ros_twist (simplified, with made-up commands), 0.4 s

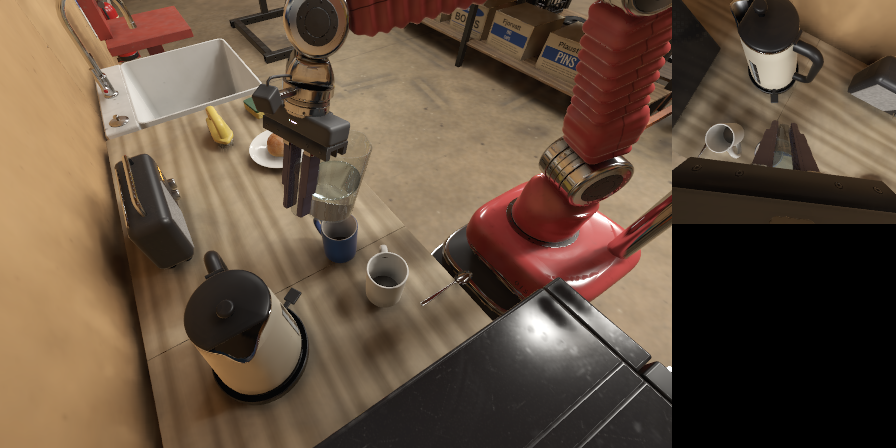R 617 -170 217, 28 10 -95, 34 -94 0, 22. Camera 723 177 618, -28 -54 -79, -86 50 -4

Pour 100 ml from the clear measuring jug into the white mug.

twist: {linear: {x: 0.067, y: 0.218, z: 0.027}, angular: {x: 0.11, y: -0.27, z: 0.23}}
gripper: {position: 0.001}
